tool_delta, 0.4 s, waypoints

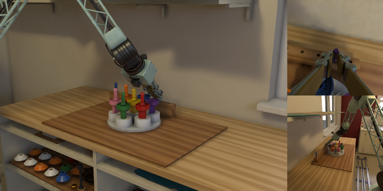R 62 439 1563, 41 69 60, 83 0 -56, 14. Base. Camera 1423, 0 27 96, 100 0 0

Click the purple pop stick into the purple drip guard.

R556503432500500500486 B500500500
